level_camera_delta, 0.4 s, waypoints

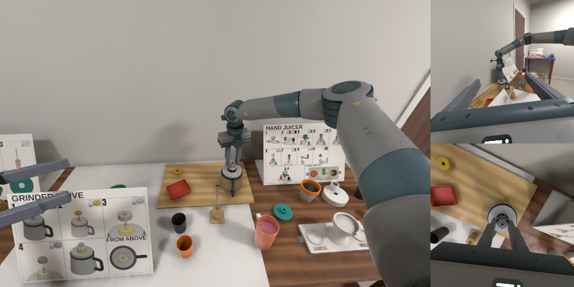R 79 573 625, 0 100 0, 95 0 32, 35. L -354 324 297, 82 9 56, 57 -7 -82, 128. Base. Camera 725, 0 59 80, 100 0 0

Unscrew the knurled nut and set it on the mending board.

R500499500500621500500 L500500500 B500500500
